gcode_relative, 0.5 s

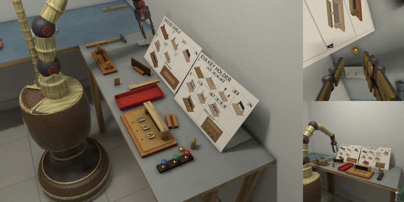R 682 116 149, 28 2 -96, -93 27 -26, 44. Base. Camera 14 -1397 1073, 30 67 -68, 91 -42 0

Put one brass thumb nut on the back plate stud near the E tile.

G91 G1 X28.5 Y12.6 Z-84.8 A-2.0 B12.1 C-0.5 S43.9
